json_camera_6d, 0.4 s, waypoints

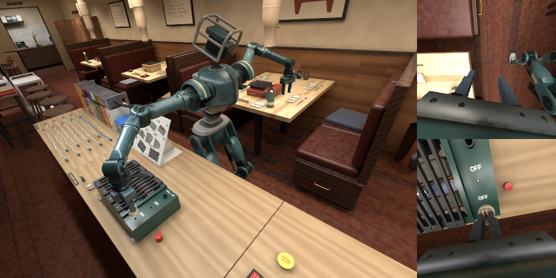R -310 275 830, 9 84 54, 73 32 -61, 11. L 584 -352 1549, 9 83 54, -85 35 -39, 52. Base. Camera 814, -9 -84 -54
{"right": {"position": [-0.310, 0.275, 0.830], "rotation": [0.682, -0.446, 0.579, 0.726, 0.317, -0.611], "gripper": 0.011}, "left": {"position": [0.584, -0.352, 1.549], "rotation": [0.519, 0.426, -0.741, -0.850, 0.351, -0.394], "gripper": 0.052}, "base": [0.000, 0.000, 0.000]}

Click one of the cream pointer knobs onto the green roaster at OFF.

{"right": {"position": [-0.311, 0.279, 0.833], "rotation": [0.681, -0.450, 0.577, 0.726, 0.315, -0.612], "gripper": 0.007}, "left": {"position": [0.584, -0.352, 1.549], "rotation": [0.524, 0.414, -0.745, -0.847, 0.348, -0.402], "gripper": 0.052}, "base": [0.000, 0.000, 0.000]}
